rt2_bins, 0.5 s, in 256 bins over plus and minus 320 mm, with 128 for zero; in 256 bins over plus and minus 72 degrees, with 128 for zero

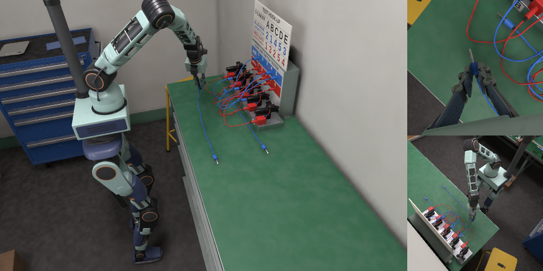R 480 216 947, 14 25 -96, 86 -52 -1, 13. Base. Camera 203 -1167 1772, 15 75 -64, 97 -24 -6

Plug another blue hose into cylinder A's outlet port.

0 149 159 140 128 128 76 255 128 128 128
